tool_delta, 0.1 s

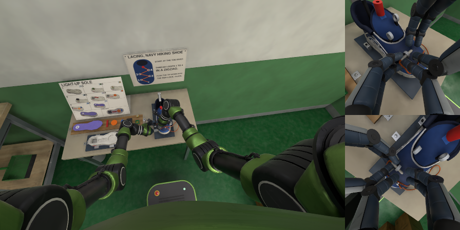R -67 897 450, -11 96 27, 52 -18 84, 13, tips 0 -15 145, 12 14 146, -12 15 147. L -106 913 446, 54 59 60, 73 2 -68, 0, tips 0 5 145, 12 -7 148, -12 -1 146. Base. Head -8 60. Camera 1003, 0 87 50, 100 0 0

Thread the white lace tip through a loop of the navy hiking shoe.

R501499506500500500499t500499501i500500500m500500499 L501500501500500500500t500487494i500514494m500508496 B500500500
